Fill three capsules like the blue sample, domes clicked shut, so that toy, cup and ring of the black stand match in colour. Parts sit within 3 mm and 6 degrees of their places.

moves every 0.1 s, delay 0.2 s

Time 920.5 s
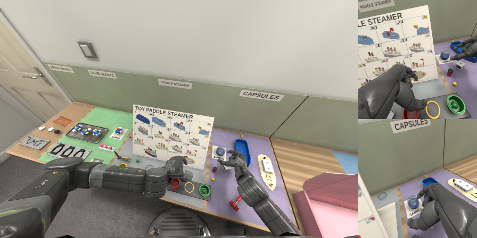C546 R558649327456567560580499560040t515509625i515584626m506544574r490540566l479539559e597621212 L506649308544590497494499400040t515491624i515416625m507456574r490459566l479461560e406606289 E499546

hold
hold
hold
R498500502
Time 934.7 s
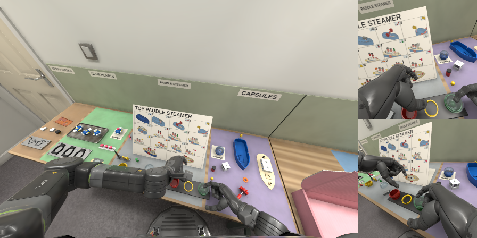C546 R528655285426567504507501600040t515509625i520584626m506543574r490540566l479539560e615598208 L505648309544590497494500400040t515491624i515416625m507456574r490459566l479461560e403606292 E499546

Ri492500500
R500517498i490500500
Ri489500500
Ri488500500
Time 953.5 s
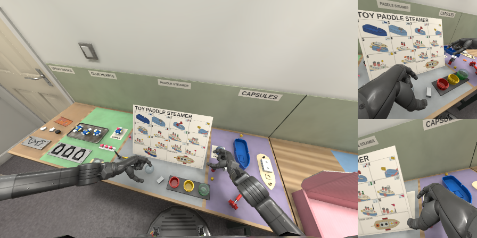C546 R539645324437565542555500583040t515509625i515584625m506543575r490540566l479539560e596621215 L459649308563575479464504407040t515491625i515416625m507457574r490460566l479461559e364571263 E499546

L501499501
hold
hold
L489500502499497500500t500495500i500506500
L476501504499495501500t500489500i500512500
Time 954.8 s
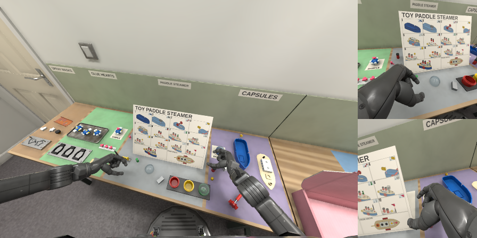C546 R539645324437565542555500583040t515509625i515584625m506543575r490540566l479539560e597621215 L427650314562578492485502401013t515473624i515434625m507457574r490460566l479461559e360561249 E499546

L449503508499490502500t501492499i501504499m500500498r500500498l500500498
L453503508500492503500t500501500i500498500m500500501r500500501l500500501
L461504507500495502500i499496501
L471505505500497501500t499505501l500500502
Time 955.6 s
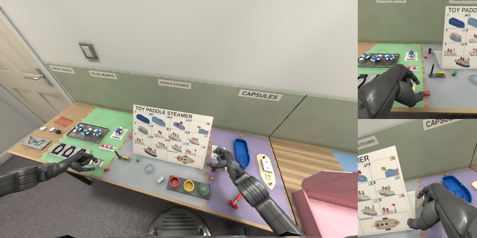C546 R540645324437565542555500583040t515509625i515584625m506543575r490540566l479539560e597621216 L389654320559581504506500400011t515472624i515435625m506457574r490459566l478461560e360560242 E499546

hold
L508506500
L514513500499499500500
L517518501
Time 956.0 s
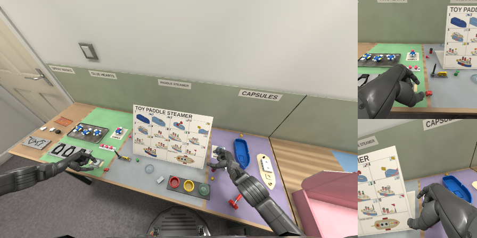C546 R540645324437565542555500583040t515509625i515584625m506543575r490540566l479539560e597621216 L388654320559581504506500400011t515472624i515435625m506457574r490459566l478461560e360560243 E499546

L518521501e503510514
L514519501500500501500e502511512
L509516500e502509509
L505511501e502508507
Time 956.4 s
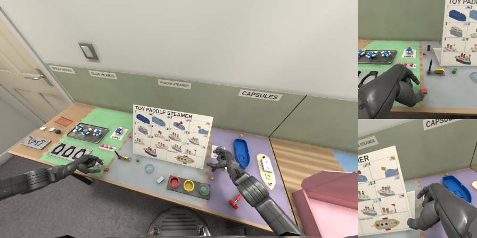C546 R540645324437565542555500583040t515509625i515584625m506543575r490540566l479539560e597621215 L395662320559581504507500400011t515472624i515435625m506457574r490459566l478461560e360563248 E499546

L503507501
hold
L501500501
hold
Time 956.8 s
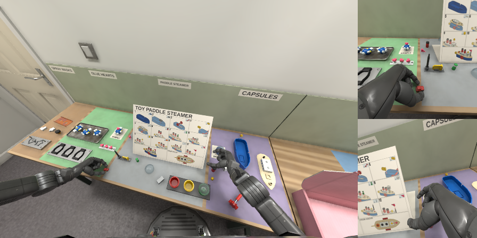C546 R540645324437565542555500583040t515509625i515584625m506543575r490540566l479539560e597621216 L397667320559581504507500400011t515472624i515435625m506457574r490459566l478461560e361566252 E499546

hold
Lt500495500i500505500
hold
Lt500495500i500505500
Lt500496500i501505500
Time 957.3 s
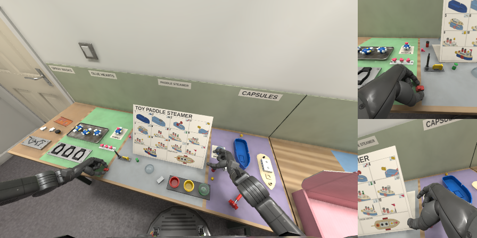C546 R540645324437565542555500583040t515509625i515584625m506543575r490540566l479539560e597621215 L397668320558581504507500400008t515470624i515437626m506457574r490459566l478461560e361566252 E499546

Lt500496500i501505500
Lt500496500i501505500
Lt500498499i500503499
Lt500496498i500505498m500500498r500500498l501500498
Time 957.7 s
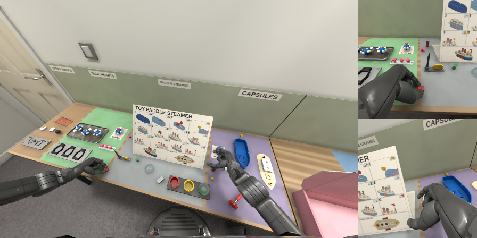C546 R540645324437565542555500583040t515509625i515584625m506543575r490540566l479539560e597621215 L397668320558581504507500400002t515466624i516442626m506457574r490459566l478461560e361566252 E499546

Lm500500497r500500497
Lt501494499i501505499m500500497l501500497e500503497
Lm500500497r500500497
Le500504495
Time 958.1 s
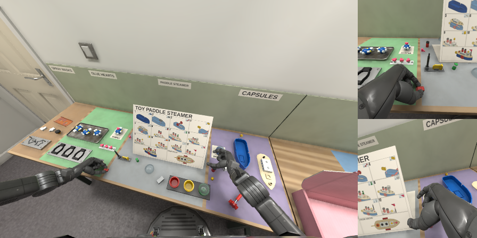C546 R540645324437565542555500583040t515509625i515584625m506543575r490540566l479539560e597621215 L397668320559581504507500400001t515466624i516443625m506456572r490459564l479461558e361566252 E499546

Lt500495499m500500497r500499498l500499498
Le500504495
hold
Le500503495
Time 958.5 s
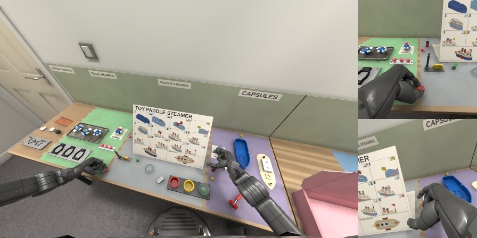C546 R540645324437565542555500583040t515509625i515584625m506543575r490540566l479539560e597621216 L397668320559581504507500400001t515465625i516443626m506456569r490459561l479460556e361567250 E499546

L501494502
L502488501
L507480501500501500500
L515476499
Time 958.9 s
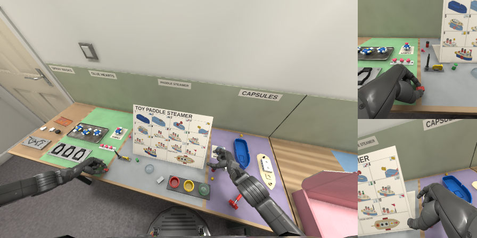C546 R540645324437565542555500583040t515509625i515584625m506543575r490540566l479539560e597621215 L397666320558581504507500400001t515465625i516443626m506456568r490459561l479460555e361568248 E499546

L528475497500503500500
L541478495500504500500
L548482494500504499500
L550487494500505500500
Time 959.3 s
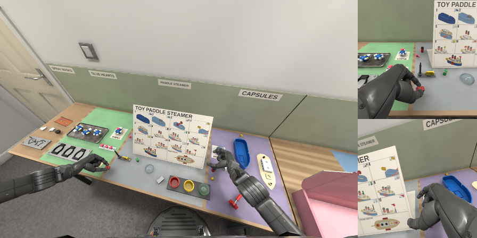C546 R540645324437565542555500583040t515509625i515584625m506543575r490540566l479539560e597621216 L406656319558581502504500400001t515465625i516443626m506456568r490459561l479460555e360563244 E499546

L550491494500505500500
L549494494500504499500
L548496493500503499500e503521504
L550496493500504500500e505526507
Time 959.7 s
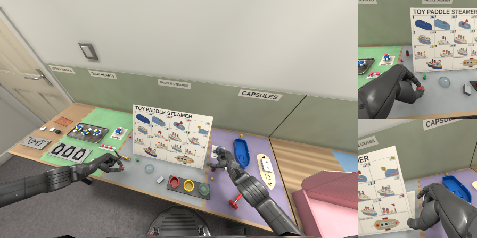C546 R539645324437565542555500583040t515509625i515584625m506543575r490540566l479539560e597621216 L427651315558581498497500400001t515465625i516443626m506456568r490459561l479460555e360563245 E499546

L550497494500504500500e506527511
L552497494500504500500e509531515
L551497494500504500500
L552498493500504500500
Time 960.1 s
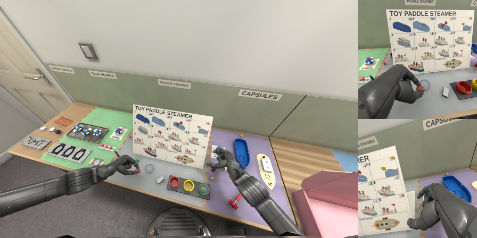C546 R539645324437565542555500583040t515509625i515584625m506543575r490540566l479539560e597621216 L449650312559581495492500400001t515465625i516443626m506456568r490459561l479460555e362574248 E499546

L550498494500504500500
L548498494500504500500
L542498495500503500500
L532498496500502500500
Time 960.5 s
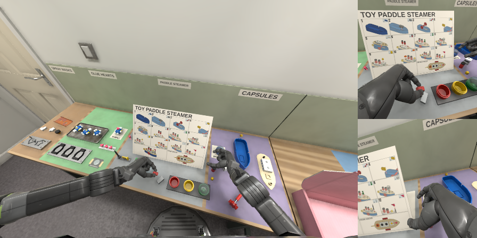C546 R539645324437565542555500583040t515509625i515584625m506543575r490540566l479539560e596621216 L471649308558581491485500401001t515465625i516443626m506456568r490459561l479460555e368590255 E499546

L523498497
L514499499500501500500
L507500500
R500500501
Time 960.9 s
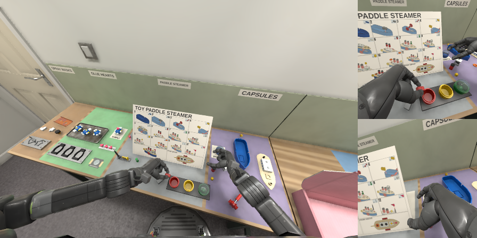C546 R539645324437565542555500583040t515509625i515584625m506543575r490540566l479539560e596621215 L484648306558581490483500402001t515465625i516443626m506456568r490459561l479460555e376601261 E499546

hold
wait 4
L499500501
hold
Lt501494498
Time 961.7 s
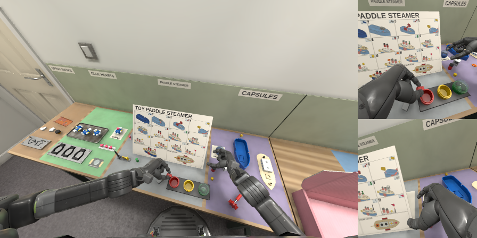C546 R539645324437565542555500583040t515509625i515584625m506543575r490540566l479539560e596621215 L485648306558581489482500402001t515465625i516443626m506456568r490459561l479460555e378603262 E499546

hold
hold
L503504499e502501502
L508511497
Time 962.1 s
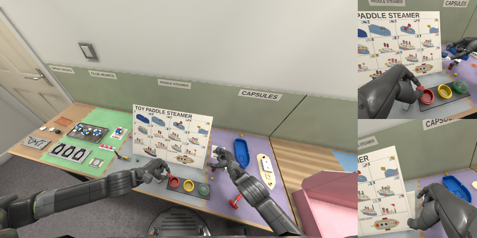C546 R539645324437565542555500583040t515509625i515584625m506543575r490540566l479539560e596621216 L484649306558581489482500402000t515465624i516443626m506456568r490459561l479460555e377602261 E499546

L512516495
L513519494
L510518495
L505516497
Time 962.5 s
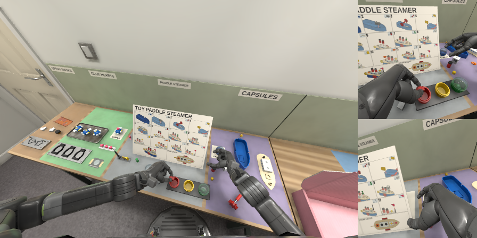C546 R539645324437565542555500583040t515509625i515584625m506543575r490540566l479539560e596621215 L487653304558581489482500402000t515465624i516443626m506456568r490459561l479460555e380606261 E499546

L502512499
L501508500
L500504501
hold
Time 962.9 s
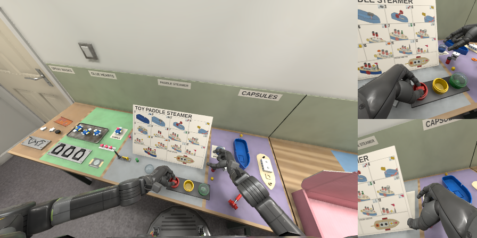C546 R539645324437565542555500583040t515509625i515584625m506543575r490540566l479539560e596621216 L490660302558581489482500402000t515465624i516443626m506456568r490459561l479460555e383611259 E499546

hold
Lt501497499i501504499
Lt500499500i500501500
Lt500501500i500499500
Lt500501500i500499500
Lt500502500i500498500
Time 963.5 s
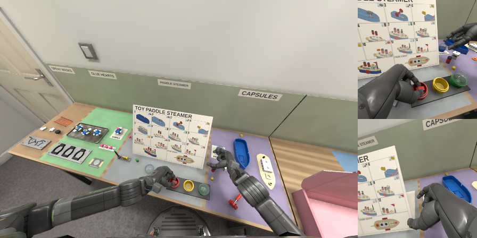C546 R539645324437565542555500583040t515509625i515584625m506543575r490540566l479539560e596621215 L490661302558581489482500402001t516465624i516442626m506456568r490459561l479460555e384611259 E499546

hold
hold
hold
Li499498500
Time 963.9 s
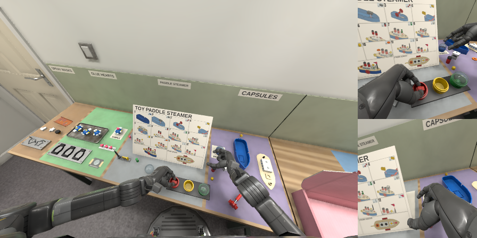C546 R539645324437565542555500583040t515509625i515584625m506543575r490540566l479539560e596621215 L490661302558581489482500402003t516467624i516441626m506456568r490459561l479460555e384611259 E499546

hold
L500499501
L500497501t500502500i500498500
L500494502
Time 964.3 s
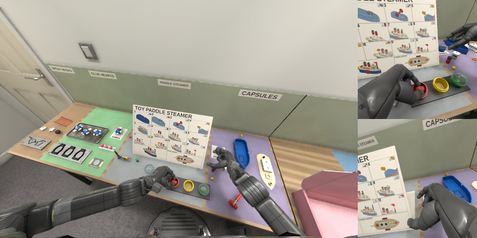C546 R539645324437565542555500583040t515509625i515584625m506543575r490540566l479539560e596621215 L490661302558581489482500402003t516467624i516441626m506456568r490459561l479460555e384611259 E499546

L499489502t499500500m500500501r500500501l500500501
L496484503t500498500m500500502r500500502l500500502
L491479505i500501500m500500502r500501503l500501503
L487479508m500500502r500501503l500501503
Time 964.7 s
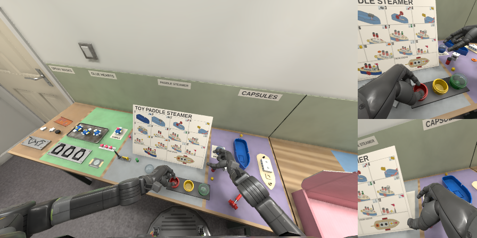C546 R539645324437565542555500583040t515509625i515584625m506543575r490540566l479539560e596621215 L490659303558581489482500402006t516468624i516439626m506456568r490459561l479460555e383610260 E499546

L486482508m500500502
L490487506m500500502r500500502
L495493503m500500502
Lm500500502
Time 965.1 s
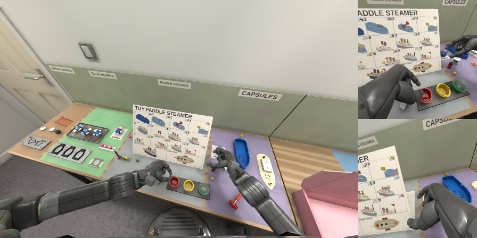C546 R539645324437565542555500583040t515509625i515584625m506543575r490540566l479539560e596621215 L485650305558581490482500402003t515466624i516440626m506456571r491460565l479461559e378604261 E499546

Lm500500502
Ll500500501
L502499502e501498505
L508496504
